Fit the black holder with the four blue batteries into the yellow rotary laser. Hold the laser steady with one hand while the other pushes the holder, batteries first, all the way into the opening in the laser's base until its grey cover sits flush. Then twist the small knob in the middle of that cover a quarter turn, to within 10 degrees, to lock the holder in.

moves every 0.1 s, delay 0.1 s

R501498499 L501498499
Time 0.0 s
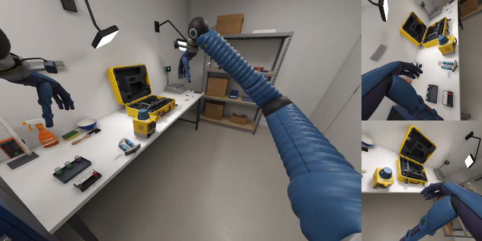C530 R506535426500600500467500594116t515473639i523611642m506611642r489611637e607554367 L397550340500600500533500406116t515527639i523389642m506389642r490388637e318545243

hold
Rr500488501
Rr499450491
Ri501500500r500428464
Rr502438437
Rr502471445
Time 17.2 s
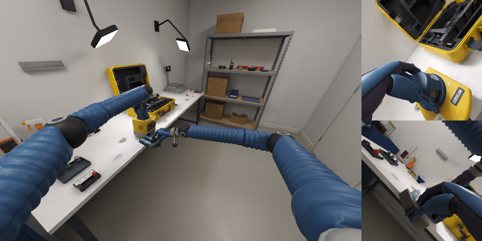C530 R464641414454587517416451525022t515522644i523561643m507557642r490536557e618594356 L426612464500600501578501438084t515503645i523404643m505404642r489411638e404563329

R537500522501492500500
R526501532502490501500
R514503543502489501500
R508506549502488501500
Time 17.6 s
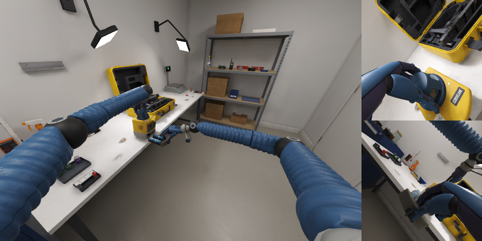C530 R478643424452587513414451513022t514522644i523561643m507557642r490536557e626597350 L426612464500600501578501438083t515503645i523404643m505404642r489411638e403563329

R505506547502489501500e461525513
R505507540502491501500e464517513
R501505530502494501500e468511512 L498499498
R495505520501496501500
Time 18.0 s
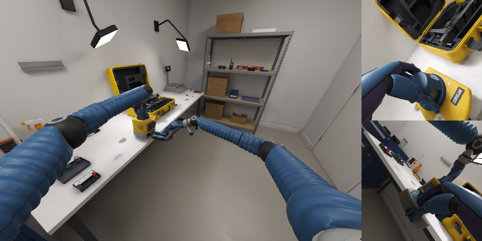C530 R481646443450586507413450500022t514522644i523561643m507557642r490536557e613607354 L426612463500600501578501438083t515503645i522404643m505404642r489411638e404563329

R488502512
R485500508501500500500 Lt502472502i499523498m501513498
R486498504
R491497502
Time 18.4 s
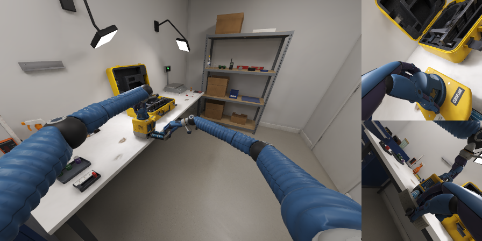C530 R476649448450586506413450497022t514522644i523561643m507557642r490536557e604609357 L426612463500600501578501438085t515504645i523404643m506404642r489411638e403563329

R495497501
hold
hold
hold
R499497499503501501500
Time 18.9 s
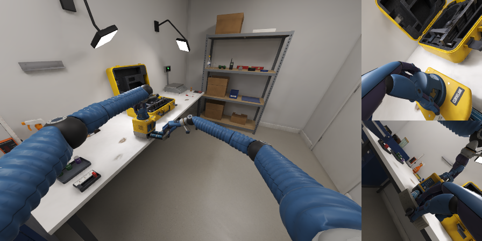C530 R474649449450587507413450497022t514522644i523561643m507557642r490536557e601609358 L426612463499600501578501438086t515505644i523404642m506404642r489410638e403563329

R497497499507503501500
R497498500509503501500
R497498500508503502500
R498497499505502502500t504536497m499488495
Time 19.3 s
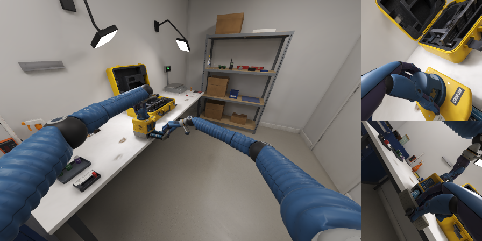C530 R473649450450586515413450496022t514522644i523561643m507558642r490536557e603610357 L426612463499600501578501438086t515505644i523404642m506404642r489410638e403563329

hold
hold
hold
R497498501
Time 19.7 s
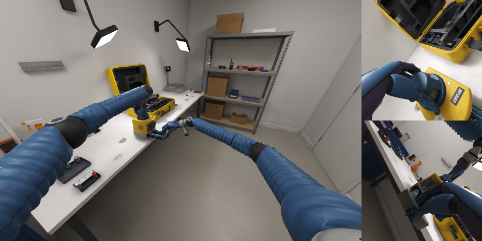C530 R473649450450584519414450495022t514523645i523561643m507558642r490536557e604611356 L426612463499600501578501438086t515505644i523404642m506404642r489410638e404563329

R495498503
R494497502 Lt502469504i498523499
R494496501
R497497501
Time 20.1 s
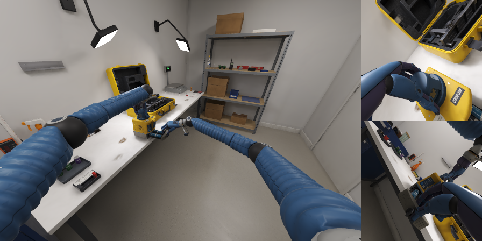C530 R472649451450584519414450495022t514523645i523561643m507558642r490536557e602611357 L426612463499600501578501438085t515504644i523404642m506404642r489410638e404563329

R499498502
R500499502
R499499502
R497498500
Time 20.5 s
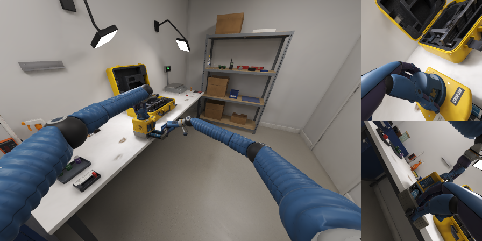C530 R471649452450584519414450495022t513523645i523561643m507558642r490536557e601612357 L426612463500600501578501438083t515502645i523404643m506404642r489410638e404563329

R495497499e492499504
R496496499e493498504
R498496499e495500502 Lt501472502m501514498r500502499
Rt506535496i498481492m498488495e495503501
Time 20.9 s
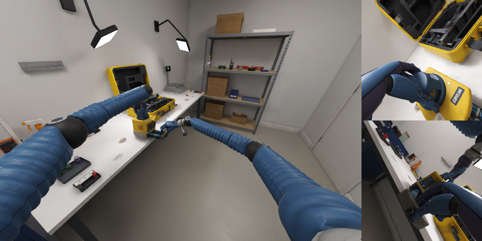C530 R470650453450584519414450495022t513523645i523561643m507558642r490536557e600611358 L426612463500600501578501438083t515502646i523404643m506404642r489410638e404563329

hold
R500496499500500500500 Lr501500500
hold
Rm500490496
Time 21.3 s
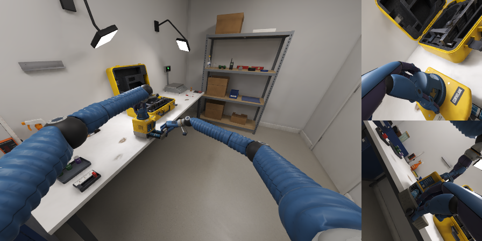C530 R469649453450584519414450495021t514523644i523561643m505558642r490536557e600610358 L426612463500600501578501438084t515503645i523403643m506403642r489410637e404563329

R498498498 Lr500502500
R496497498500501500500
R492496498501502499500
R488495498501504499500
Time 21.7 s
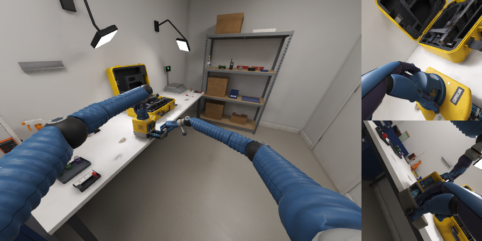C530 R469649453450584519414450496021t515523644i523561643m506558642r490536557e600610358 L426612463500600501578501438084t515503645i523403643m506403642r490410637e404563329

R485495497501504499500
R485495498501504498500
R487495498500504498500
R490495498500503499500
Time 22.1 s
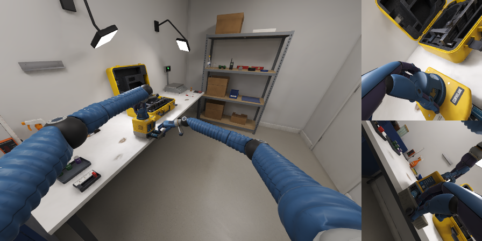C530 R464649453453585523412452500021t515523644i523561643m506558642r490536557e598608360 L426612463500600501578501438084t515503645i523403643m506403642r490410637e404563329

R493498498500502499500t502517500i499490496m500495498
Rt500499500i500499500m500499500
Ri500501500m500501500
hold
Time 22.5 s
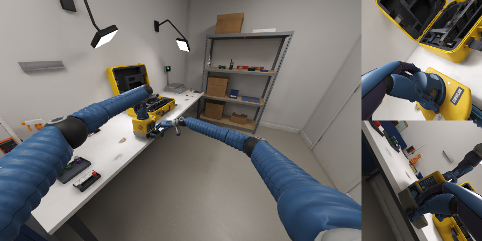C530 R461649453456586525411454503023t515522644i524561643m506558642r490536557e597606361 L426612464500600501578501438084t515503645i523403643m506403642r490410637e404563329

Rt501500500i500501500m500501500
Rt500499500i500501500m500501500
Rt500495500i500505500m500505500r500500501
Rt499493500m500508500r500498506
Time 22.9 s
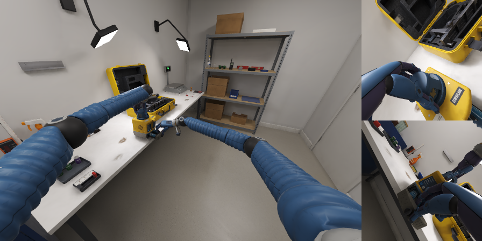C530 R461649453456586525412454503026t515520644i524563643m506559642r490536557e597606361 L426612464499600501578501438084t515503645i523403643m506403642r490410637e404563329

Rt500495500i500504499
Rt500499500i500501499r501498507
R499497499r501498506
R499494499r501498506
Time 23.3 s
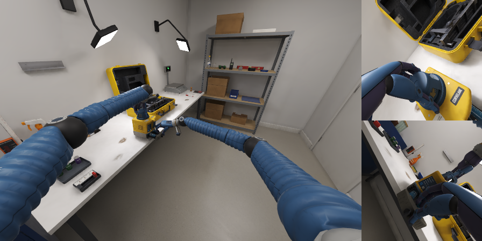C530 R461648453455586525412453503038t515514644i524568642m506567642r491534564e597606361 L426612464499600501578501438084t515503645i523403643m506403642r490410637e404563329

R500490499
R500486498r500499502
R504485497
R511486494r500500501
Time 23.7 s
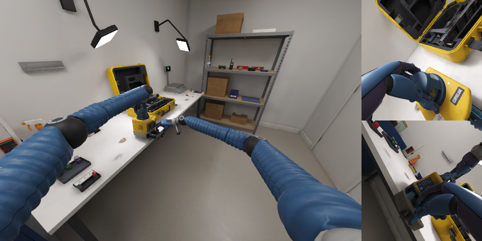C530 R461646453455586525412453503037t515515644i524568642m506567642r492532570e597604361 L426612464499600501578501438084t515503645i523403643m506403642r490410637e404563329

R520489492
R526491489e523497492
R526493489
R521494492
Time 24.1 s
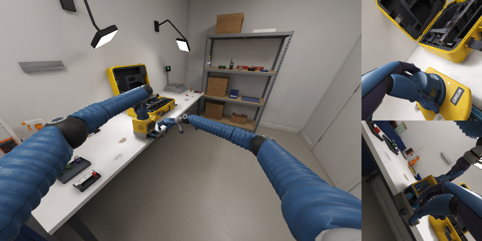C530 R468641450456586525412453503037t515515644i524568642m506567642r492532571e605602359 L426612464499600501578501438084t515503645i523403643m506403642r490410637e404563329

R512496494
hold
hold
hold
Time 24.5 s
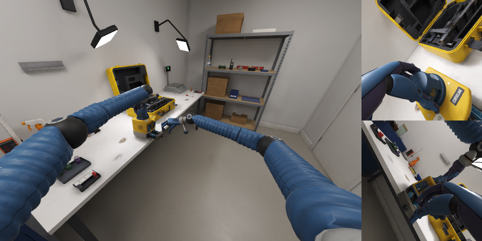C530 R474640448455586525412453503037t515515644i524568642m506567642r492532571e611601357 L426612464499600501578501438084t515503645i523403643m506403642r490410637e403563329

Rt500499500i500502501m500500499 L499499498
Rt500490501i499513503m499491495
Rt500475499i496528502m499476475
Rt500465496i495536500m500468454
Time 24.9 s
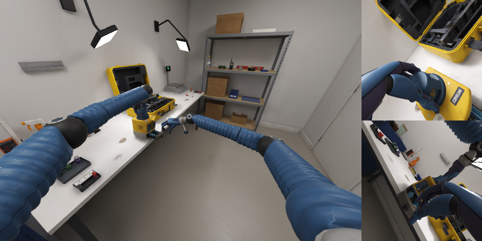C530 R474640448455586525412453503044t515510645i523576644m505561639r492532571e611601357 L426612464499600501578501438084t515503645i523403643m506403642r490410637e404563329

Rt500468493i493529497m501478450 L499499498
Ri495516497m501492470
Rt500491497m501498489
R500498499m500501494 Lt502471503m500515499r499502500
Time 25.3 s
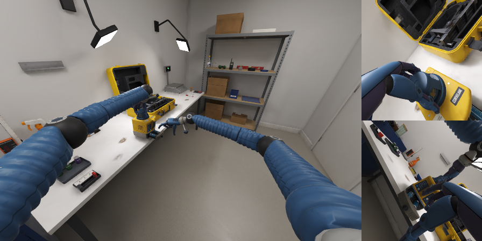C530 R474640448455586525412453503082t515474639i516610642m506534586r492532571e611601357 L426612464499600501578501438084t515503645i523403643m506403642r490410637e404563329

hold
Rm500501496
hold
Re495510499
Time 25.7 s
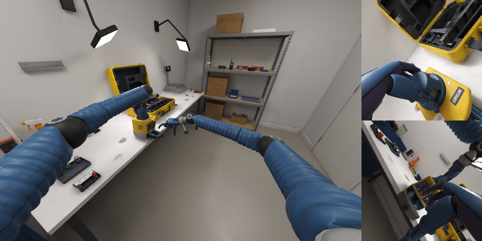C530 R475640448455586525412453503084t515473639i515611642m506534581r492532571e611601357 L426612464499600501578501438083t515502645i523403643m506403642r489410637e404563329

Re493519496
Re490525495
Re489526494
Re488526494
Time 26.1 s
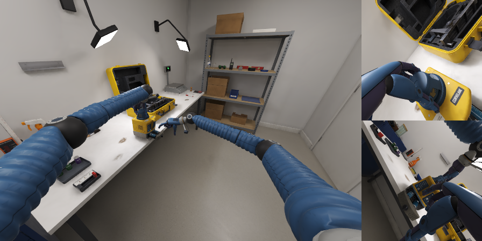C530 R475640448455586524412453503084t515473639i515611642m506534580r492532571e610606356 L426612464499600501578501438083t515502645i523403643m506403642r489410637e404563329

R499498498500501500500t500505502i499495500e490521495
R499499499499503501500t500508502i499492500
R499499499497505503500t500511502i500490500
R500499499494507505500t500510501i500490500
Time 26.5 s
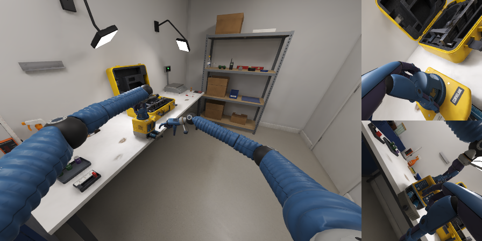C530 R474641448455586524412453506075t515480641i515604642m506534580r492532571e608614353 L426612464499600501578501438083t515502645i523403643m506403642r489410637e404563329

R500500498492509506500t500508502i500489500
R500501498491511507500t500510500i500489500
R500500498491512508500t500510500i500489500
R500500499491513508500i500490500 Lt501473502i499524498r501501500
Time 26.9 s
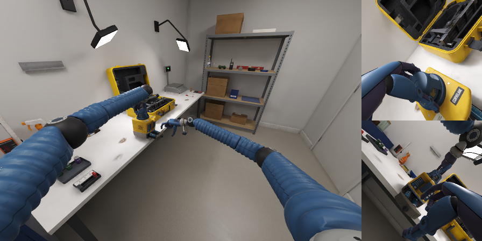C530 R474642447450584521419447523055t515492642i515591642m506534580r492532571e610615352 L426612464499600501578501438083t515502645i523403643m506403642r489410637e404563329

R500500499491513508500t500506501i500489500
R500501498490512508500i500489500
R500501497490512508500t500507499i500489500e506495500
R500501498491513507500t500505500i500489500
